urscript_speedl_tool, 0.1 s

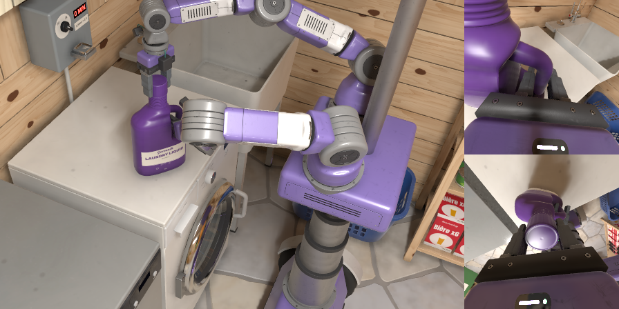R -147 905 1205, 0 100 0, 65 0 76, 57. L -92 1051 1246, -42 39 82, 89 0 46, 28. Camera 1206, 5 69 72, 100 -7 0

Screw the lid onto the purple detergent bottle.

speedl(in_tool([-0.002, 0.003, 0.016, 0.00, 0.00, 0.00]), a=5) # right
rq_move(126) # right
speedl(in_tool([0.000, 0.000, 0.000, 0.00, 0.00, 0.00]), a=5) # left
rq_move(255) # left
